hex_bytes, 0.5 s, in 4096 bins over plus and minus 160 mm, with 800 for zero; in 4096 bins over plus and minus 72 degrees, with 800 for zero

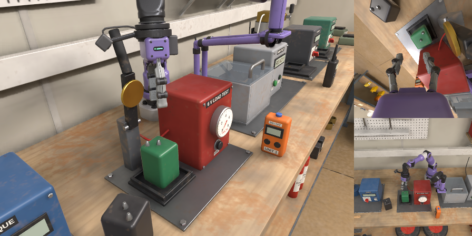R -48 204 464, 0 99 -16, -34 15 93, 50. Camera 1287, -2 48 88, 100 4 0

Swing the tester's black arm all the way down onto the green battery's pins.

8A489A5F47F07E59CE648
